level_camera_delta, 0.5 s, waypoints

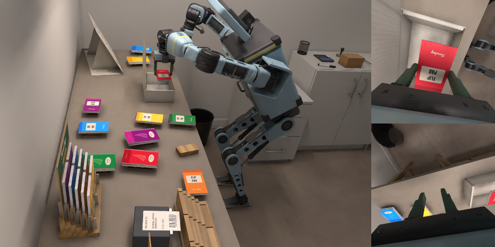R 52 702 1987, -22 98 -4, 14 -1 -99, 38. L -46 756 1696, 0 100 0, 98 0 18, 75. Base. Camera 882, 6 53 84, 99 -10 0

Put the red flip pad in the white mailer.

R500500500500500501500 L482539496500500500490 B500500500
